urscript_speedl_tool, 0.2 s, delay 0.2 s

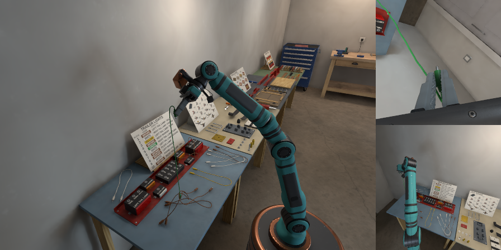R -51 411 833, -58 62 -53, 32 -43 -84, 10. Base. Camera 1859, -1 49 87, 100 1 0

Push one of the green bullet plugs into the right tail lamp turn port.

speedl(in_tool([-0.075, 0.061, -0.051, -0.22, -0.11, 0.18]), a=5)
rq_move(255)
set_base([0.000, 0.000, 0.00])
